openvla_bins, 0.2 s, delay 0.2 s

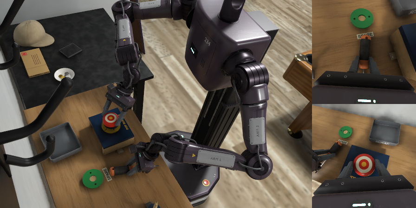R -186 58 1144, -44 85 31, -79 -53 33, 66. L -107 263 1117, -61 59 53, -21 -76 61, 28. Base. Camera 1047, 12 -64 -76

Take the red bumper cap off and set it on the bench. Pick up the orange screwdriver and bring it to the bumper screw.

129 124 123 128 128 128 130 129 120 119 128 128 128 0 128 128 128
